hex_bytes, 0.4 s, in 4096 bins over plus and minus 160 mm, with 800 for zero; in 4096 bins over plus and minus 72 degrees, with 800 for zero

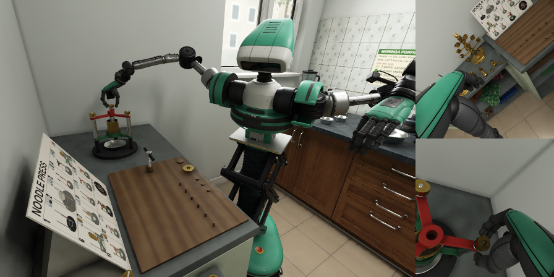R -512 306 1120, 1 100 0, -100 1 -2, 33, tips 15 23 124, 23 70 125, 7 71 125, -10 41 65, -21 39 60. L 447 218 519, -1 100 0, 90 1 43, 96, tips 15 12 123, 21 -106 124, 4 -106 125, -13 -107 122, -28 -104 102. Base. Camera 539, 2 39 92, 100 -5 0

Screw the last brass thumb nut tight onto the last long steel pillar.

7F98067F78037FD388A968008008008008008008008008008017F1810800800800800800800800800800000800800800800800800800800800800800800800800800800800800
